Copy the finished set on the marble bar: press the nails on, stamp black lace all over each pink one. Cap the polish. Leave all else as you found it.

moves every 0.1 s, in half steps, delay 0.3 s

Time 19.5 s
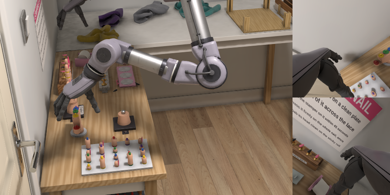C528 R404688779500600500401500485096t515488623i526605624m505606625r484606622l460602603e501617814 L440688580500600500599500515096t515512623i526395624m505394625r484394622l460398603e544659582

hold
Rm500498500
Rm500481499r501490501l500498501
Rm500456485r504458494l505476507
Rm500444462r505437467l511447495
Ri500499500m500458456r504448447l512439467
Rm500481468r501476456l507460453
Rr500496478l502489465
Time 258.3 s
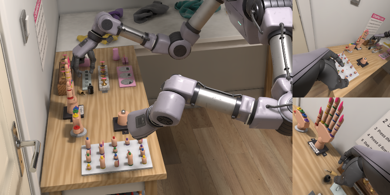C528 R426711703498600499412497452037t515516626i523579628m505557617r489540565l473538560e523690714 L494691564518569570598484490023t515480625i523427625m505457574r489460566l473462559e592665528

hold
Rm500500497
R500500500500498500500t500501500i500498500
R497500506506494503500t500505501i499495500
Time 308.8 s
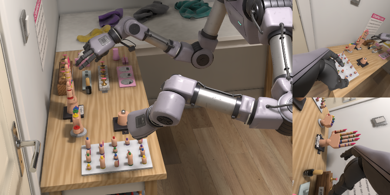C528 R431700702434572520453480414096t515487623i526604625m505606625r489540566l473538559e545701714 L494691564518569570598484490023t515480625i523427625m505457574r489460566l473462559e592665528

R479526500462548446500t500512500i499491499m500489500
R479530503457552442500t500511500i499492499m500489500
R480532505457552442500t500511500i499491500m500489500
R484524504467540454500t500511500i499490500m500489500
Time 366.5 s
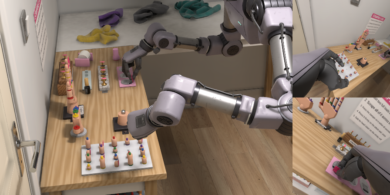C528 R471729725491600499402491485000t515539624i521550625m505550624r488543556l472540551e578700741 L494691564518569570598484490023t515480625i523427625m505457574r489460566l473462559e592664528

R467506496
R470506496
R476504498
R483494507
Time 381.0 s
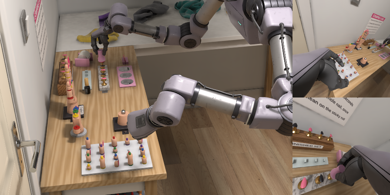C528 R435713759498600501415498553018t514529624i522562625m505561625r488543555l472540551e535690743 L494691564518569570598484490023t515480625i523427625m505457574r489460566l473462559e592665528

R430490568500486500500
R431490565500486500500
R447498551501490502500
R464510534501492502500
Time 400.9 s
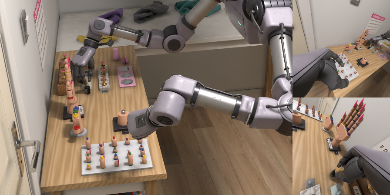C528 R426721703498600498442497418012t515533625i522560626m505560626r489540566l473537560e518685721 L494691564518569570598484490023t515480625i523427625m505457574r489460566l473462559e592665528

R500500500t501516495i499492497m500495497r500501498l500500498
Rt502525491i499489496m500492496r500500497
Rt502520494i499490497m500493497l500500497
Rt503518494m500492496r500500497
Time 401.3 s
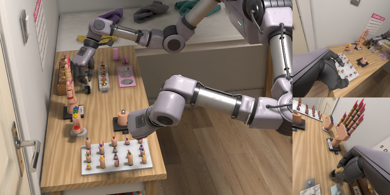C528 R426721703498600498442497418009t515532625i521557625m505557625r489540566l473537560e518685721 L494691564518569570598484490023t515480625i523427625m505457574r489460566l473462559e592665528

Ri499489496r500500497l500500498
Rl500500498
Rt502518493r500500497l500500498
hold
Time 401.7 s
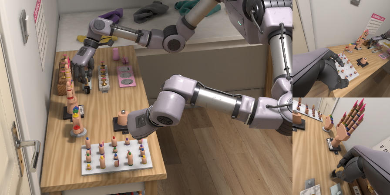C528 R426721703498600498442497418007t515535624i521557626m505557625r489540562l473538556e518685721 L494691564518569570598484490023t515480625i523427625m505457574r489460566l473462559e592665528

Rt502520493m500491496r500501497l500501498
Ri499488496l500501498
Rr500501498l500501498
R499498498t503521492i499488495r500501499l500501498
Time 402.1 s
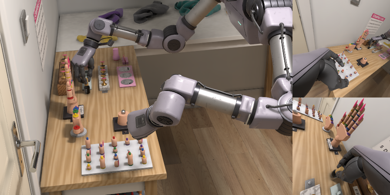C528 R426721703498600498442497418007t515535624i521557626m505557625r489540558l473538554e518685721 L494691564518569570598484490023t515480625i523427625m505457574r489460566l473462559e592665528

Rr500501499
Rt503522492i499487495m500490495r500502499l500501499
Rt503522491l500501499
Ri499487495
R502506499t504523491
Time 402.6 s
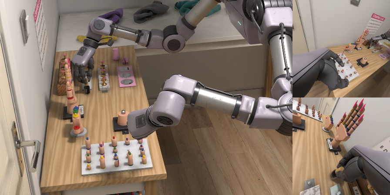C528 R426720703498600498442497418007t515535624i521557626m505557625r488542556l472539552e518685721 L494691564518569570598484490023t515480625i523427625m505457574r489460566l473462559e592665528

R504514500i499486495m500489495
R504514500t504524490i499486494
R506514499500504500500
R505514497501526497500
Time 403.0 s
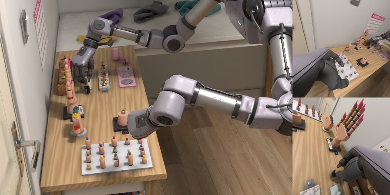C528 R426721703498600498442497418007t515535624i521557626m505557625r488543556l472540551e518685721 L494691564518569570598484490023t515480625i523427625m505457574r489460566l473462559e592665528

R505514497501562497500
R506514494499590498500
R506514494499600498500
R504514495499602498500
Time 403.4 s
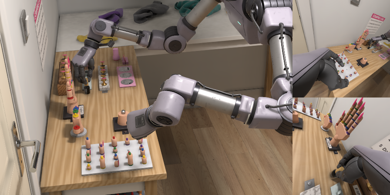C528 R426721703498600498436497423007t515535624i521556625m505556625r488543556l472540551e520687720 L494691564518569570598485490023t515480625i523427625m505457574r489460566l473462559e592665528

R504514495500602500500
R506514494502602499500
R504514495501602497500
R504514495501604497500
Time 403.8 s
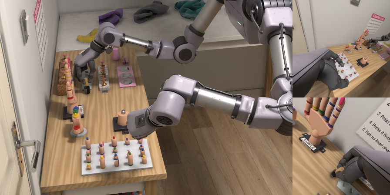C528 R426721703497600499402497480007t515535624i521556625m505556625r488543556l472540551e529693708 L494691564518569570598485490023t515480625i523427625m505457574r489460566l473462559e591665528

R504514495501602497500
R504508495502578499500
R501500495500540500500
R500498496499512498500t502513496i499493498m500495498
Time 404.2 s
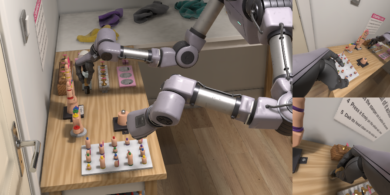C528 R426721703497600501414497552007t515535624i521556625m505556625r488543556l472540551e528691694 L494691564518569570598485490023t515480625i523427625m505457574r489460566l473462559e592665528

Rt499500500i500499500m500499500
R498498501t500499500i500501500m500501500
hold
Rt500500499i500501499m500501499
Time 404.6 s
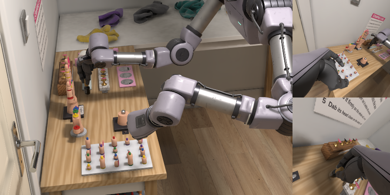C528 R426721702498600502438497578007t515535624i521557626m505556625r488543556l472540551e523686689 L494691564518569570598484490023t515480625i523427625m505457574r489460566l473462559e592665528

Ri500501500m500501500
Rt500496500i500505500m500506500
Rt500493500i501509500m500509500r500498504l500499504
Rt500494500i501507500m500507500r500499505l501497505
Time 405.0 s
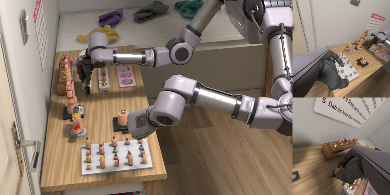C528 R426721703499600502438498578011t515532624i521558626m505558625r488543556l472540551e522686689 L494691564518569570598484490023t515480625i523427625m505457574r489460566l473462559e592664528

Rt500498500r500499505l501498506
Rr500499506l500499505
hold
R500500500500478500500t500501500i500499500r500499504l500500502
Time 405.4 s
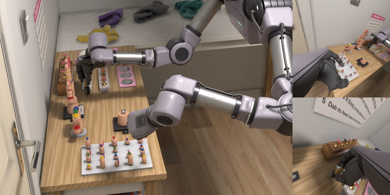C528 R426721703499600502438498578024t515527624i522566625m505566625r488542559l473539554e522686689 L494691564518569570598484490023t515480625i523427625m505457574r489460566l473462559e592665528

R500500500500438500500l500500501
R503502501500410500500l500500501
R504500502500400500500
R503498501500398500500
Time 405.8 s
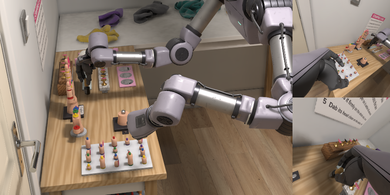C528 R425721702498600502434498575024t515527624i522567626m505566625r489541565l473538559e523686690 L494691564518569570598485490023t515480625i523427625m505457574r489460566l473462559e592665528

R500498500498398501500
R500498500498398501500
R501498502498396501500
R501498502498398501500
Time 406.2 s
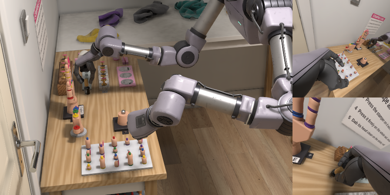C528 R426721703498600501401498515024t515527624i522566626m505566625r489540566l473538559e529693700 L494691564518569570598484490023t515480625i523427625m505457574r489460566l473462559e592664528

R501498502497398499500
R501498502497420499500t500503500i500496500m500497500
R498498501497458499500t500504500i499494500m500495500
R502500499t500504500i499494500
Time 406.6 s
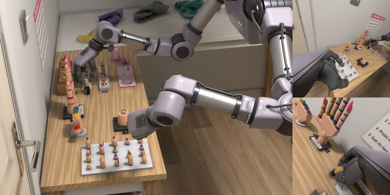C528 R426721703498600500417498444024t515527624i522566626m505566625r489540566l473538559e524691715 L494691564518569570598484490023t515480625i523427625m505457574r489460566l473462559e592664528

Rt500504500i499494500m500495500
Rt500504500i499494499m500495500
Rt500504500i499493499m500495500
Rt500499500i500499499m500495500
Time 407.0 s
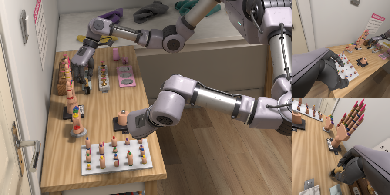C528 R426720703499600498443497418016t515531624i522561626m505562625r489540566l473538559e517685720 L494691564518569570598484490023t515480625i523427625m505457574r489460566l473462559e592665528

Rm500495500
Rt501506499i500496499m500498499
Rt502516496i499492498m500496498r500500498l500500498
Rt502521493i499490497m500495496r500500497
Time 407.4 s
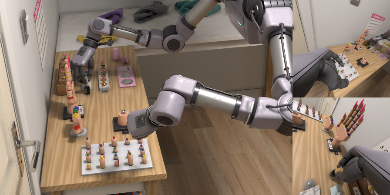C528 R426720703499600498443497418010t515532625i521557626m505557626r489540566l473538559e517685720 L494691564518569570598484490023t515480625i523427625m505457574r489460566l473462559e592665528

Ri499489496m500493496l500500497
Rt502518494i499488496m500492496r500500497
Rr500500497l500500498
Rl500500498
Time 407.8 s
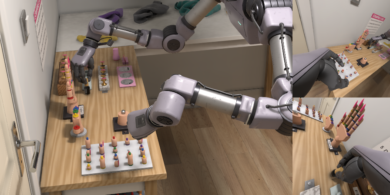C528 R426720703499600498443497418008t515534624i521557626m505556625r489541564l473538558e517685720 L494691564518569570598484490023t515480625i523427625m505457574r489460566l473462559e592665528

Rr500500497l500500498
hold
R502506499r500501497l500501498
R504514500
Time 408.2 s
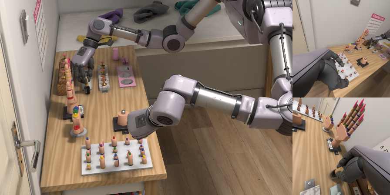C528 R426720703499600498443497418007t515534624i521556626m505556625r489541560l473538555e517685721 L494691564518569570598484490023t515480625i523427625m505457574r489460566l473462559e592665528

R507516500500502500500t502519493i499488495r500501498l500501498
R507516500t503521493i499487495m500491496r500501499l500501498
R506516499501524497500t503523491i499486494m500490495r500501499
R506516499501564497500t503524491i499485494m500489495r500501499l500501499
R506516499500592500500l500501499
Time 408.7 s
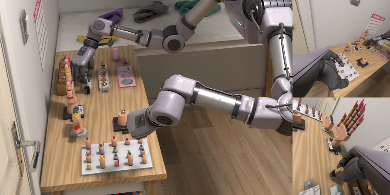C528 R426721703498600498442497418007t515534624i521556626m505556625r488542557l473539553e518686721 L494691564518569570598485490023t515480625i523427625m505457574r489460566l473462559e592664528

R506516499500600500500
R504516500501602497500
R504516500501602497500
R504516500501602497500
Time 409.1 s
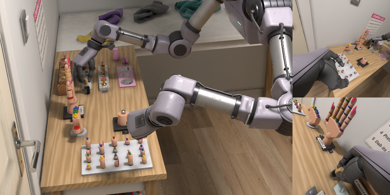C528 R426721703497600498416497446007t514534624i521556626m505556625r488543556l472540551e525691716 L494691564518569570598484490023t515480625i523427625m505457574r489460566l473462559e592665528

R504516500502602499500
R504516500502602499500
R504516500501604497500t505524490
R503512501501580497500
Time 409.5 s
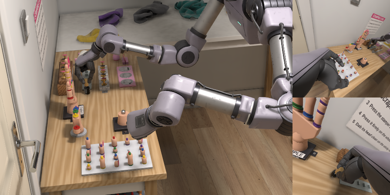C528 R426721703497600499401497517007t513534624i521555626m505556625r488543556l472540551e530693700 L494691564518569570598485490023t515480625i523427625m505457574r489460566l473462559e592665528

R502504499502540499500
R502500499502512499500t503513496i499493497m500495497
R500500500t500500501i500500499m500499500
Rt500499500i500501500m500501500
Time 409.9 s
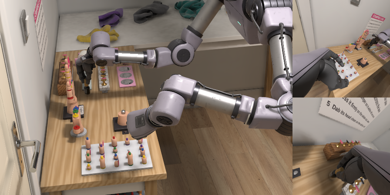C528 R425721703498600501434498575007t513534624i521555625m505556625r488543556l472540551e523687690 L494691564518569570598485490023t515480625i523427625m505457574r489460566l473462559e592665528

hold
Rt500500499i500501500m500501499
Rt500499500m500501500
Rt500496500i500505500m500506500r500500501
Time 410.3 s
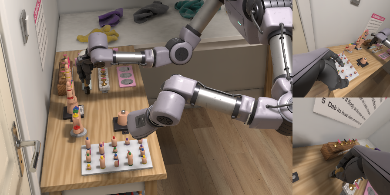C528 R425721703498600502438497578010t513532625i521557626m505557626r488543556l472540551e522686689 L494691564518569570598484490023t515480625i523427625m505457574r489460566l473462559e592665528

Rt501492500i501511500m500510500r500498505l500499504
Rt501495500r500497506l501497505
Rt501499500i500505500m500504500r500497507l501498506
Rt501502500r500499506l500499505
Ri500499500m500499500l500500504
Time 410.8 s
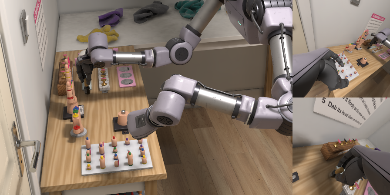C528 R425721703498600502438497578023t514527624i522564626m505565625r488541558l472539552e522686689 L494691564518569570598484490023t515480625i523427625m505457574r489460566l473462559e592664528

R502500499500478500500i500499500
R502500499500438500500
R503500501500410500500
R503500501500398500500
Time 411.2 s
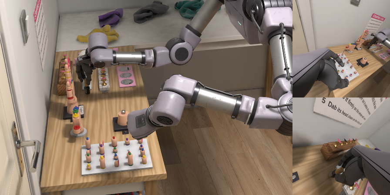C528 R425721703498600502437498577024t515527624i522567626m505567625r489540565l473538559e522686689 L494691564518569570598484490023t515480625i523427625m505457574r489460566l473462559e592665528

R501498502498398501500
R501498502498396501500
R501498502498398501500
R503500501498398501500
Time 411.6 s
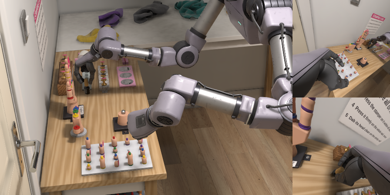C528 R426721702498600501403498524024t515528624i522566626m505566625r489540566l473538559e529692696 L494691564518569570598484490023t515480625i523427625m505457574r489460566l473462559e592665528

R501498502498396501500
R499498503499396498500
R499496503497418499500t500503500i500496500m500497500
R500496500496460500500t500504500i499494500m500495500
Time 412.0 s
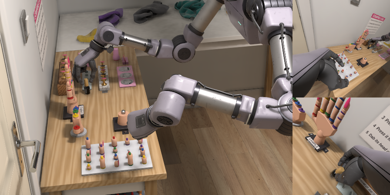C528 R426721702497600499412497453024t515528624i522566626m505566625r489540566l473538559e527692712 L494691564518569570598484490023t515480625i523427625m505457574r489460566l473462559e592664528

Rt500504500
Rt500504500i499494500m500495500
R498500501500500500500t500504500i499494500m500495500
Rt500504500i499494500m500495500
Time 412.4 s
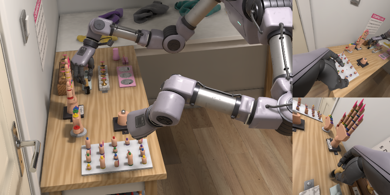C528 R426720703498600497443497418017t515530624i522562626m505563625r489540566l473538559e518685721 L494691564518569570598485490023t515480625i523427625m505457574r489460566l473462559e592664528

Rt500499500i499493500m500497500
Rt500505499i500497499m500498499
R501500502t501514495i499493497m500495497r500501498l500500498
Rt503524491i499491495m500492495r500500497
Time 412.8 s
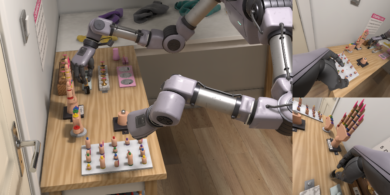C528 R426720703498600497443497418010t515533625i521556626m505558626r489540566l473538559e518685721 L494691564518569570598484490023t515480625i523427625m505457574r489460566l473462559e592665528

Rt502518494i499492497m500493497l500500497
Ri499492497m500491497r500500497
Rm500491496r500500497l500500498
Rl500500498
